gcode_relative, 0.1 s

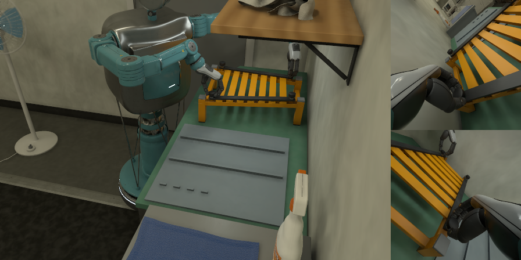R 397 104 147, -1 0 -100, 71 71 -1, 20, tips 12 29 124, 24 64 125, 6 64 124. L 457 534 148, 0 0 -100, -83 55 0, 20, tips 17 -29 124, 24 -64 125, 6 -64 125. Base. Camera 1431 -701 852, -68 47 -57, 57 82 -1

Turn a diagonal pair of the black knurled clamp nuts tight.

T1 G91 G1 X0.0 Y0.0 Z0.0 A-0.1 B-0.1 C-0.6 S4.9
T2 G91 G1 X0.0 Y0.1 Z0.4 A0.0 B0.0 C-0.8 S5.2
